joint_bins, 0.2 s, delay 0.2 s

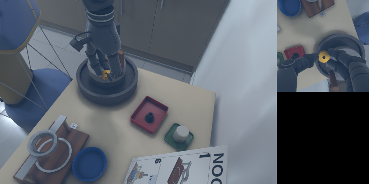R joints -17 132 20 115 -69 34 6, 619 -491 166, 0 -1 -100, -63 78 -1, 21, tips 0 -22 176, 15 22 178, -15 22 178. Torso joints 455. Camera 679 -870 577, 7 60 -80, 100 -2 8

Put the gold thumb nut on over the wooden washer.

127 134 138 133 130 133 146 10 128 128 128 128 128 128 128 128 128 128
